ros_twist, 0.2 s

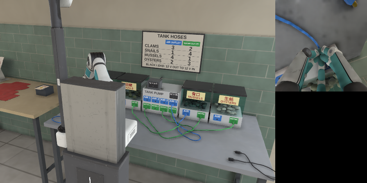R 661 448 52, 45 0 -89, 89 12 44, 3, tips 0 -16 148, 11 -15 146, 7 -2 139, -2 4 141, -5 -6 143. Base. Camera -838 -468 751, 88 32 -34, 35 -94 2

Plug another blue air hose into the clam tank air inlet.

twist: {linear: {x: 0.002, y: 0.000, z: -0.001}, angular: {x: 0.00, y: 0.00, z: 0.00}}
gripper: {position: 0.000}
thumb: {thumb_x: 0.000, thumb_y: 0.000, thumb_z: 0.000}
index: {index_x: -0.001, index_y: -0.001, index_z: -0.005}
middle: {middle_x: 0.001, middle_y: 0.003, middle_z: 0.005}
ring: {ring_x: 0.000, ring_y: 0.000, ring_z: 0.000}
little: {little_x: 0.000, little_y: 0.000, little_z: 0.000}
cmd_vel: {linear: {x: 0.000, y: 0.000}, angular: {z: 0.00}}
